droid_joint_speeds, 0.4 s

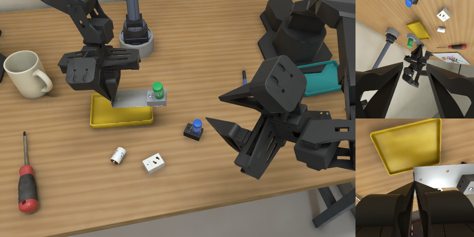R joints 66 18 90 -10 63 79, 278 -57 104, 21 8 -97, 14 98 11, 0. L joints 23 43 45 63 112 -82, 428 127 231, -66 -62 -43, 74 -62 -25, 40. Camera 687 23 580, -58 9 -81, 12 99 2

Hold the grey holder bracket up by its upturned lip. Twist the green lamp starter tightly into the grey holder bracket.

[0.16, -0.17, 0.62, -0.27, -0.26, -0.05, 1.00, 0.00, 0.00, 0.00, 0.00, 0.00, 0.00, 0.41]
